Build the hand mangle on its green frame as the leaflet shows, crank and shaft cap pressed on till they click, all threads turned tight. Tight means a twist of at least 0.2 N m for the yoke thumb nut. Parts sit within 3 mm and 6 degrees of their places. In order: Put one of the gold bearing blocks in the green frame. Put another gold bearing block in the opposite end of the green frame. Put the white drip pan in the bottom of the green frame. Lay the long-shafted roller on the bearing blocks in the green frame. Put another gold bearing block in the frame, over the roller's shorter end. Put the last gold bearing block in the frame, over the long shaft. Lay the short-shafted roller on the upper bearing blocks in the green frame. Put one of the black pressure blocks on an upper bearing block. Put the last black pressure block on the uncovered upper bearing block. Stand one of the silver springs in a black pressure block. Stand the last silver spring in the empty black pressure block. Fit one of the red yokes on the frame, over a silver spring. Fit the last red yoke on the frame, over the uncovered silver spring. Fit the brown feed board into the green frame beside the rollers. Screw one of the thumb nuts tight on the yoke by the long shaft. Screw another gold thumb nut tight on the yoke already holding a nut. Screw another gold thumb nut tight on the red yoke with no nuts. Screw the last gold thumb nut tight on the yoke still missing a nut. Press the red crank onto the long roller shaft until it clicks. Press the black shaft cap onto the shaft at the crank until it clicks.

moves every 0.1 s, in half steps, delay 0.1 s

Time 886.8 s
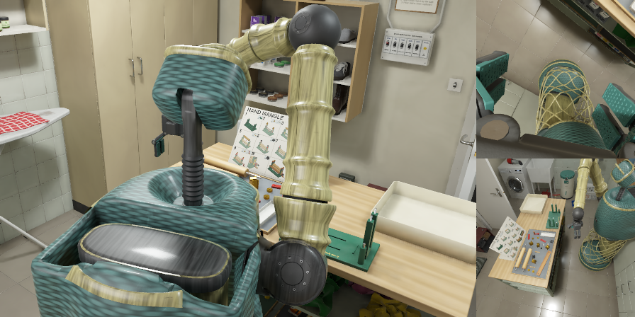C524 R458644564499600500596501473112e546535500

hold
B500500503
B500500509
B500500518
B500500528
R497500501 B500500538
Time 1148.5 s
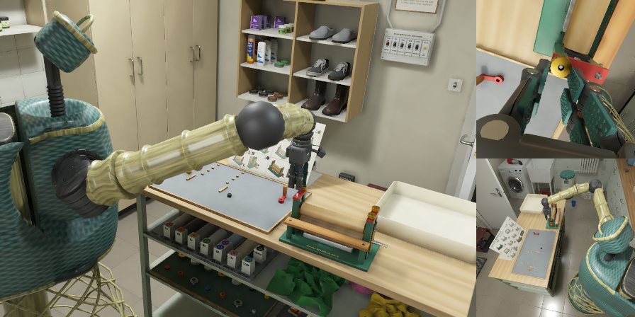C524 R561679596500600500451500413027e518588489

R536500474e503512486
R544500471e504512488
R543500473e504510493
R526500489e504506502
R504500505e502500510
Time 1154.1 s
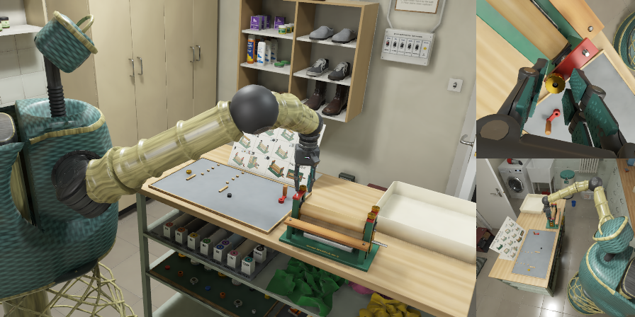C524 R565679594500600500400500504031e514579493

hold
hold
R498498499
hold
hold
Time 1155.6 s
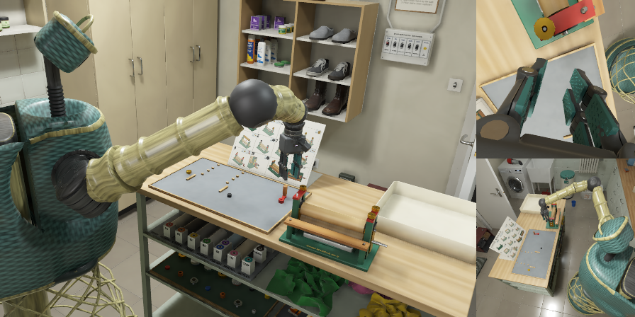C524 R551674607500600500408500460034e514578500

R459514535502462501500
R458512537500462500500e509512522
R459512535500462500500e510514523
R461512536500462500500e508512524
R461512536500462500500
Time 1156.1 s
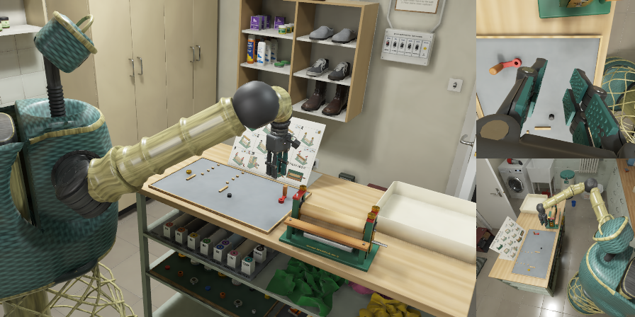C524 R541677616500600500428500430034e516580506

R458512537499462502500
R459512535499462502500
R461514536502462501500e509514527
R461514536502462501500e509516525
R459514535500462500500e508514529
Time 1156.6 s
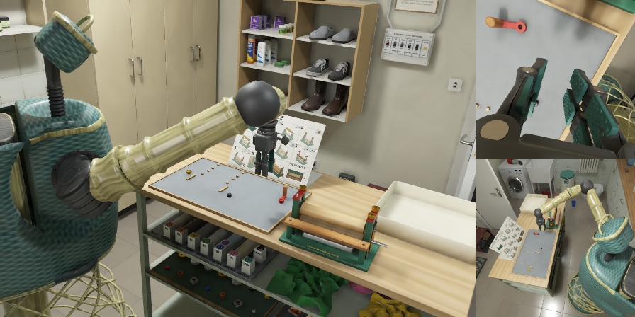C524 R530681626500600500458500409034e518583514

R459512535500462500500e504512531
R458512537500462500500e503512533
R458512537500462500500e503512533
R459514535500462500500e505514534
R459514535500462500500
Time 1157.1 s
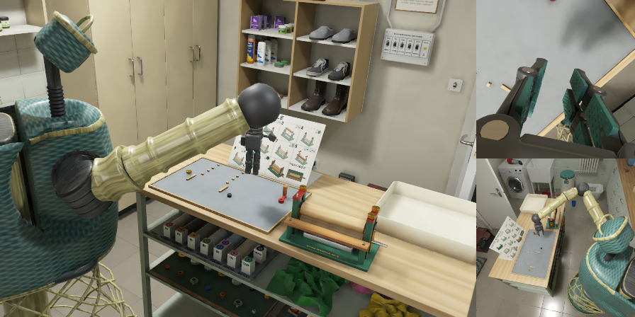C524 R519684636500600499492499400034e519587524

R461512536500462500500
R458512537502462501500
R458514537501462503500e502518535
R459514535499462502500e503522538
R461512536500462500500e500520538
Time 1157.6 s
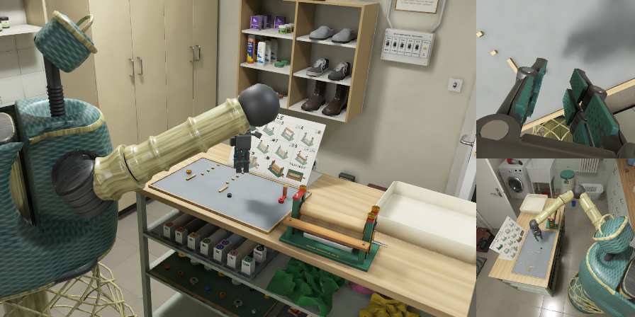C524 R508688646500600500528500404034e519590534

R458512537500462500500e499516538
R458512537500462500500e498516539
R459512535500462500500e498516539
R459516535500462500500e498518539
R459514535502462501500e496516538
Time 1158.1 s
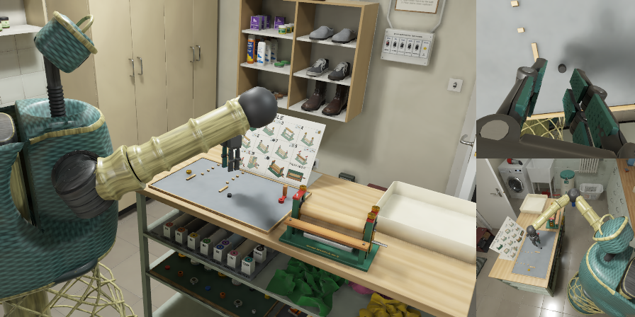C524 R497692655500600499561499420034e518595545

R459514535500462500500e495518540
R459512535500462500500e492518541
R458512537500462500500e492518541
R458512537500464500500e492518541
R459514535500462500500e492522541
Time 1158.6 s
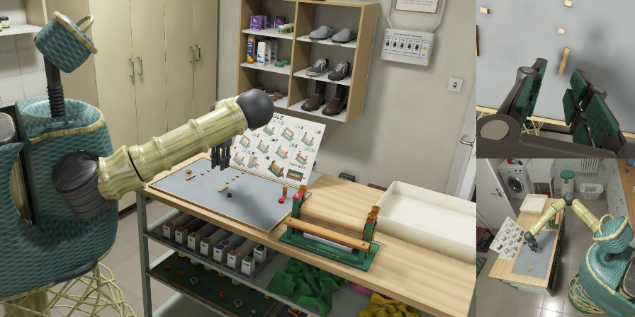C524 R486695665500600499585499447034e516600557

R459514535502462501500
R459514535502462501500
R461512536500462500500
R461512536500462500500e487522543
R459512535500462500500e489524539
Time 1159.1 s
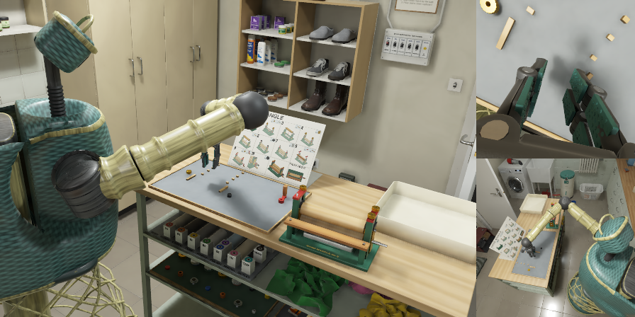C524 R475699675500600500598500480034e513605568

R462514534500462500500e487522538
R460512533500462500500e484520539
R460512533500462500500e483520536
R462512534500462500500e482520538
R462514534500462500500e482522538
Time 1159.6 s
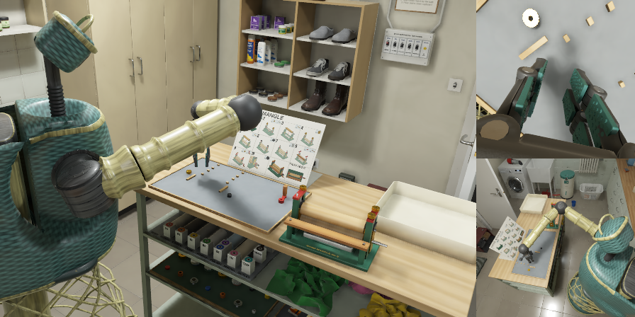C524 R465702684500600499599500516034e508611579

R462512534502462501500e481520537
R460512533502462501500e481524537
R460512533500462500500
R463514533500464500500
R471526526500476500500
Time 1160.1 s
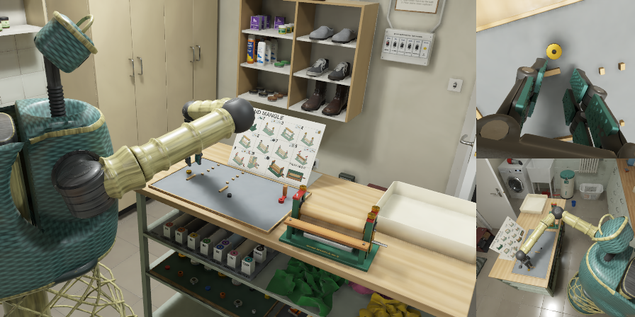C524 R455706694500600500587500550034e503616590

R479532518500490500500e488524523
R489522508e497520510
Re499504502
R500500500503500499500
hold
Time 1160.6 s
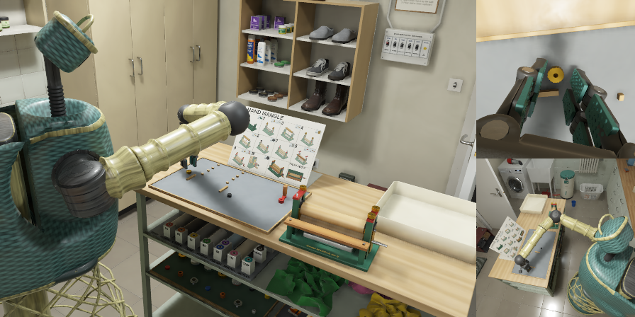C524 R451711697500600500582500557034e501619593

R500500500500500500500
R500502500
R500518500
R501534498
R500540500e503524504
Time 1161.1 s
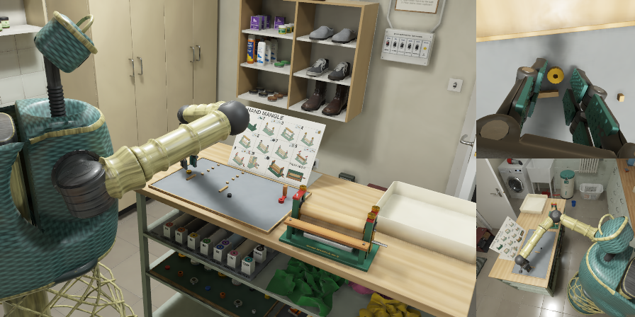C524 R451713697500600500582500557034e501621593

R500534500e502524505
R500520500e501514503
hold
hold
R498498499500500500479
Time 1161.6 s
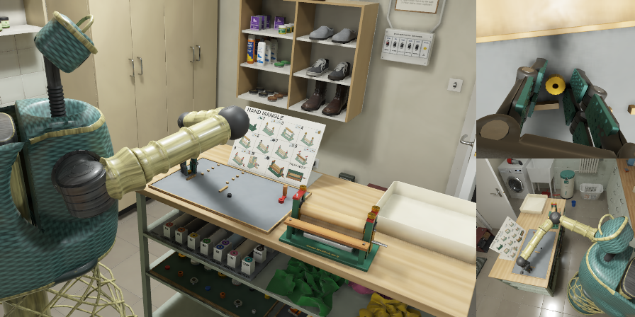C524 R451719697500600500582500557034e501624594

hold
hold
R500500500
hold
hold
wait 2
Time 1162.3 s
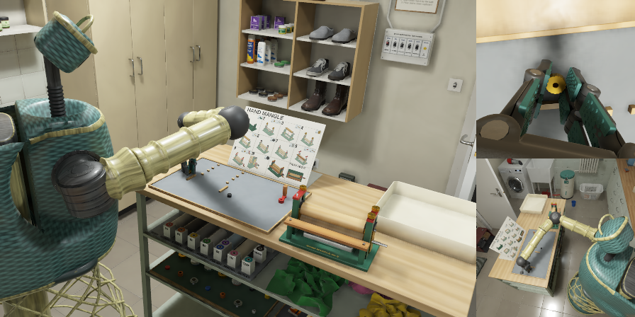C524 R451719697500600500582500557022e501624594

R503500499
hold
hold
hold
R503472495
R511446488500498500500e511470479
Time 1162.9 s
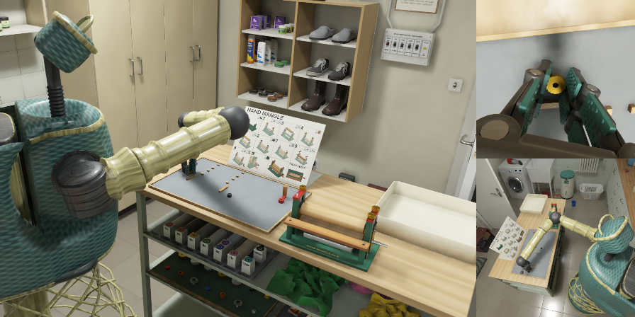C524 R451717696500600500582500557022e501623593

R532436465500490500500e528466454
R554446440499482502500e545470431
R569456428499474502500e553474415
R573466421500466500500e553482410
R574474419498464499500e551488407
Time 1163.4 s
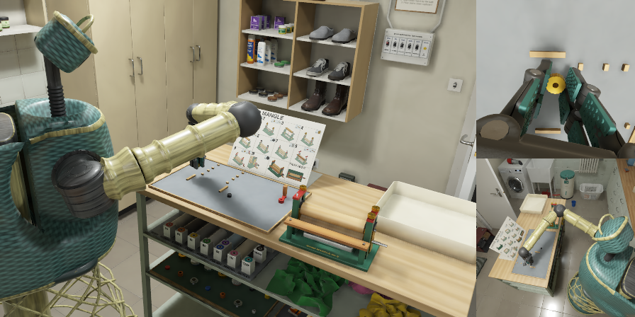C524 R465704681500600501570499571022e513615574

R575474417497464501500e547490405
R575472417497464501500e543494403
R574472419498464499500e539494403
R574472421498464499500e534496405
R575472420497464501500e529496400
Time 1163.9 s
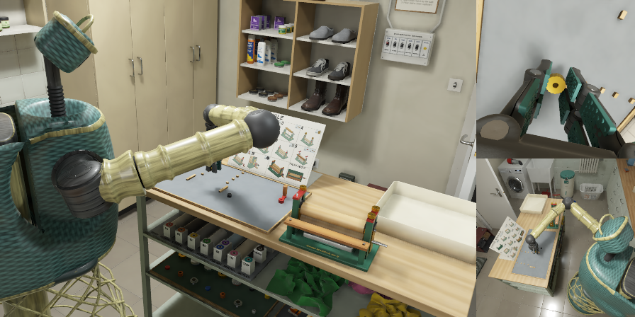C524 R485696659500600501542499591022e524613548

R574474419497464501500e525498400
R573472421500464500500e520498400
R573472421500464500500e517500403
R574472419498466499500e512502403
R574472419498466499500e508504407
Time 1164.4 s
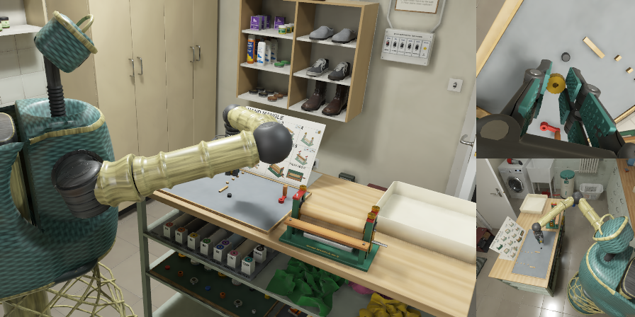C524 R505689637500600501510499600022e529613520

R573472421497466501500e504502405
R573472421497464501500e500502408
R573472421498464499500e498506409
R575472420500466500500e494508411
R573472421500466500500e491508417
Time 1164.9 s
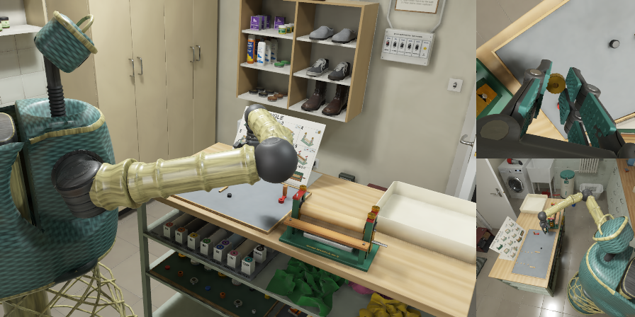C524 R526681615500600501477499597022e529615494

R573472421498466499500e490508420
R573472421498466499500e488508428
R573472421498466499500e486508432
R573472421498466499500e485508434
R571472424500466500500e484508440
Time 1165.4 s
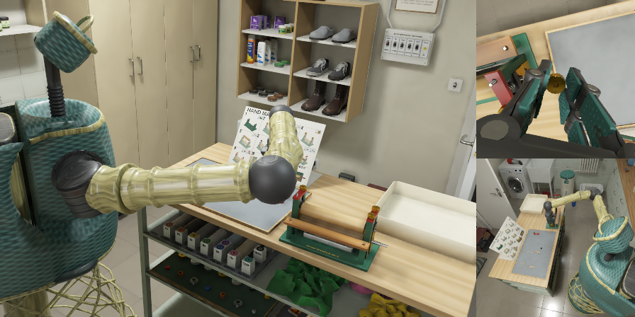C524 R546674593500600501447500585022e525617474

R564478429500468500500e486508450
R544494451498480499500e491510466
R525506474498492499500
R512512490
R505508494
